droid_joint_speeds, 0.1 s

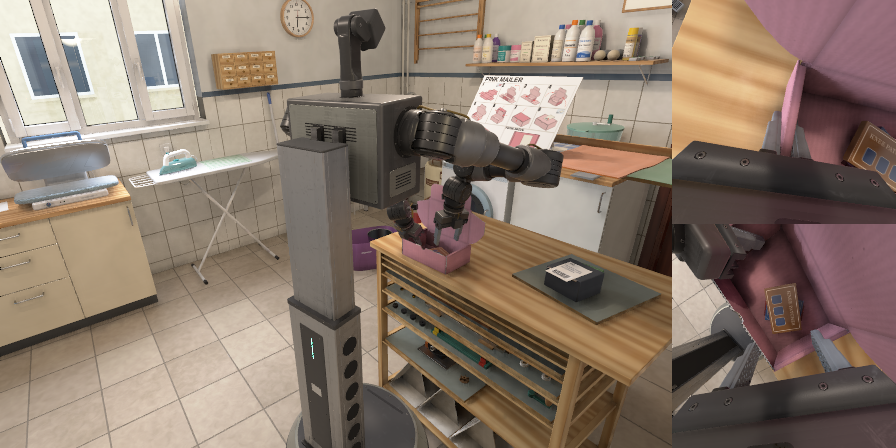R joints 67 28 -97 117 -71 -31 110, 397 -122 964, 10 19 -98, 90 -45 0, 73. L joints 56 12 -106 95 -49 -64 147, 460 43 873, 52 -8 -85, -15 -99 0, 9. Torso joints 925. Base. Camera -793 -772 1609, 64 66 -40, 70 -71 -6

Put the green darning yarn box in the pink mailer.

[0.04, 0.36, -0.16, 0.35, 0.12, -0.17, 0.26, 0.28, 0.01, 0.01, -0.03, 0.00, 0.05, 0.01, -0.02, 1.00, 0.003, 0.000, 0.000, 0.00]
